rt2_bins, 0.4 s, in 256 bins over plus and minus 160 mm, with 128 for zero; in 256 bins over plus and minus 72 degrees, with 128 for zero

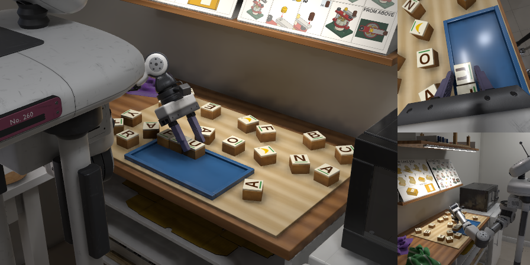R 635 40 900, -2 -56 -83, -100 3 0, 48. Base. Camera -408 -843 1624, 69 57 -45, 64 -77 0

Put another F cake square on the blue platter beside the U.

0 128 128 133 128 128 128 144 128 128 128
